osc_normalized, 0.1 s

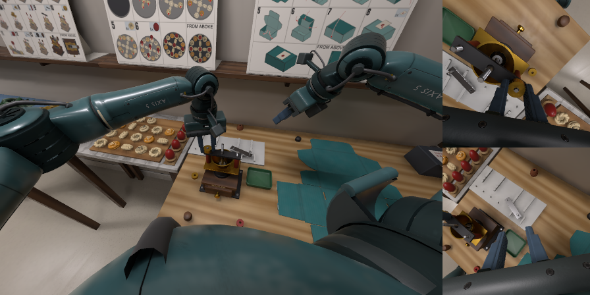R 401 -329 273, 48 15 -87, 29 -96 0, 32. L 438 -98 184, 0 0 -100, 13 99 0, 25. Base. Head -20 46. Camera 105 -27 531, 66 -24 -72, -34 -94 0

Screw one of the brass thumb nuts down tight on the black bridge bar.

[0.000, 0.000, 0.000, 0.000, 0.000, 0.000, 0.43, 0.000, 0.000, 0.000, 0.000, 0.000, -0.321, 0.61, 0.000, 0.000, 0.000, 0.000, 0.000]
